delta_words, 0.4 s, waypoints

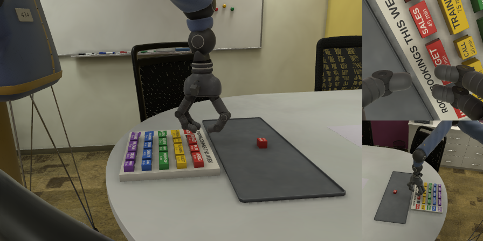R 57 300 863, 0 100 0, -91 0 42, 27, tips 0 -25 159, 15 24 160, -15 24 160. Base. Camera 359, -1 29 96, 100 3 0

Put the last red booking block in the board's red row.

R right 42 down 1 near 1 cw 36 open 1t500499500i500500500m500500500 B500500500
